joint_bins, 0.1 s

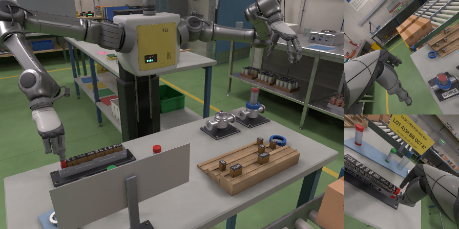R joints 87 113 -124 119 46 -18 58, 497 -584 80, 5 -1 -100, 100 -4 5, 13, tips 15 30 134, 16 71 136, 7 47 77, -11 43 71. L joints 51 67 -22 127 65 -99 57, 598 311 273, 0 0 -100, -100 0 0, 104, tips 9 10 133, 25 -112 135, 7 -113 135, -11 -113 131. Torso joints 692. Base. Camera 1262 -680 548, -75 50 -44, 56 83 -1

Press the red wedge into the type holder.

127 130 128 129 127 128 128 31 128 128 128 128 128 128 128 128 129 128 128 128 128 128 128 128 128 128 128 255 128 128 128 128 128 128 128 128 128 128 128 128 128 128 128 128
